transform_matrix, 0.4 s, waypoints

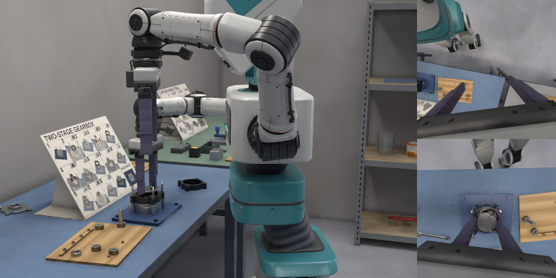R 391 -248 941, 0 0 -100, 49 87 0, 57. L 337 285 1201, 0 0 -100, 0 100 0, 128. Base. Camera 235 1485 1450, -2 -98 -20, -100 2 0
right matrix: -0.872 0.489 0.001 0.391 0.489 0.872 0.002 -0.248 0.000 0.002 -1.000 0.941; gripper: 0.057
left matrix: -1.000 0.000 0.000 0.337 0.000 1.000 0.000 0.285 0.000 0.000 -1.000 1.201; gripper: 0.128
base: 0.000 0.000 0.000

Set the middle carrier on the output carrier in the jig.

right matrix: -0.876 0.481 0.001 0.391 0.481 0.876 0.002 -0.248 0.000 0.002 -1.000 0.935; gripper: 0.047
left matrix: -1.000 0.000 0.000 0.336 0.000 1.000 0.000 0.285 0.000 0.000 -1.000 1.201
